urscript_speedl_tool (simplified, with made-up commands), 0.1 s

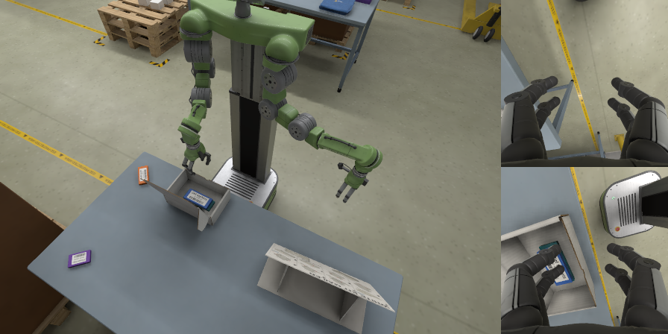R -225 1030 762, 0 100 0, 68 0 73, 68, tips 18 -42 146, 18 42 147, -18 42 147, -18 -42 146. L 468 1036 634, -1 100 0, 69 0 73, 80, tips 19 48 147, 18 -48 147, -18 -48 147, -18 48 147. Base. Camera 1959, 2 80 59, 100 -2 0

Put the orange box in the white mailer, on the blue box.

right: speedl(in_tool([0.001, -0.006, 0.002, 0.00, 0.00, 0.00]), a=5)
right: rq_move(116)
right: set_thumb([0.000, 0.000, 0.000])
right: set_index([0.000, 0.000, 0.000])
right: set_middle([0.000, 0.000, 0.000])
right: set_ring([0.000, 0.000, 0.000])
left: speedl(in_tool([0.003, -0.008, -0.002, 0.00, 0.00, 0.00]), a=5)
left: rq_move(94)
left: set_thumb([0.000, 0.000, 0.000])
left: set_index([0.000, 0.000, 0.000])
left: set_middle([0.000, 0.000, 0.000])
left: set_ring([0.000, 0.000, 0.000])
set_base([0.000, 0.000, 0.00])
